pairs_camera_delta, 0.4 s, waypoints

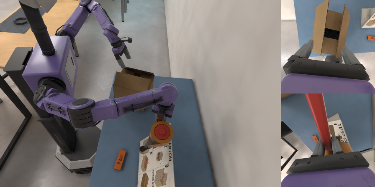R 100 132 846, -5 65 76, 94 30 -19, 26. L -98 -211 1101, 35 69 63, -28 72 -64, 94. Base. Camera 1054, 6 -65 -76

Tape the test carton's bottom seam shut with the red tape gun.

R: position x=+3 y=-4 z=+2 rotation rx=-0.7 ry=-0.3 rz=+0.0 grip=-26 | L: position x=+1 y=-2 z=+3 rotation rx=-0.2 ry=+0.0 rz=+0.1 | base forward=-10 left=+0 turn_left=-1.2
